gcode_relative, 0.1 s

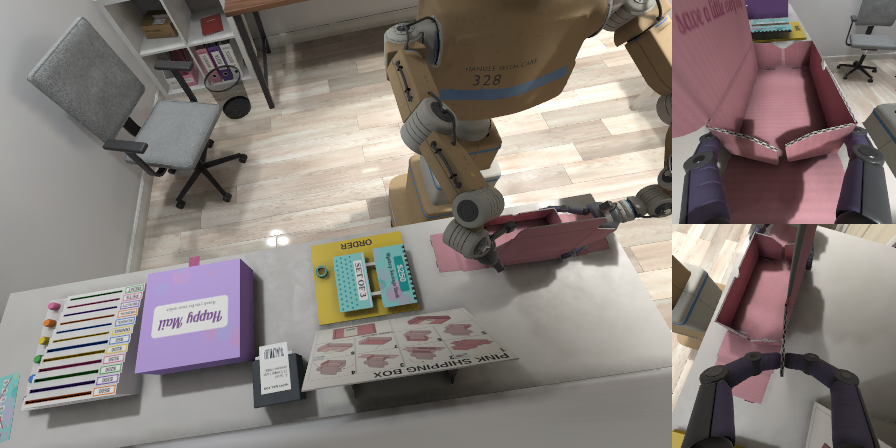R 530 -146 942, -9 52 -85, 97 23 4, 0, tips 0 -9 130, 0 5 131. L 462 91 834, 0 -89 -47, -100 1 -1, 126, tips 0 73 146, 0 -76 145. Base. Camera 789 -487 1767, -45 -5 -89, 13 98 -12

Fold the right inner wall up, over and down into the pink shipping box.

T1 G91 G1 X-3.0 Y-1.3 Z-0.6 A0.2 B-0.3 C-3.6 S0.0
T2 G91 G1 X-0.2 Y-0.3 Z0.2 A0.0 B0.0 C0.0 S116.6
T2 M100 (thumb) 0.0 1.9 -0.3
T2 M100 (index) 0.0 1.6 -0.7
